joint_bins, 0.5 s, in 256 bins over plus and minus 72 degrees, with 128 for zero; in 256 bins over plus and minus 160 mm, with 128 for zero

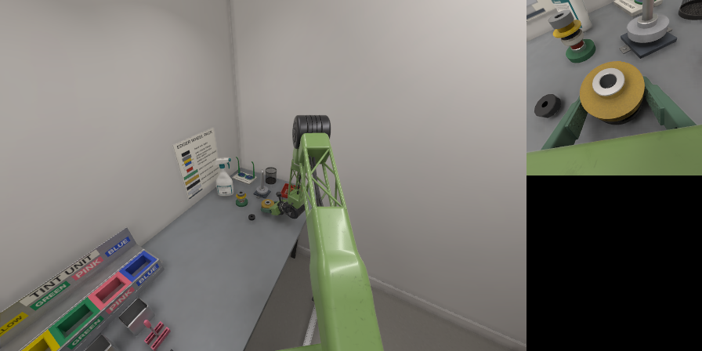R joints 7 59 117 133 57 3, 913 48 22, 68 54 -50, 62 -78 0, 81. Torso joints 728. Head -7 33. Camera 29 184 851, 83 -10 -55, -12 -99 0

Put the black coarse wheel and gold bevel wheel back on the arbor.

127 114 127 121 118 142 176 128 128 128
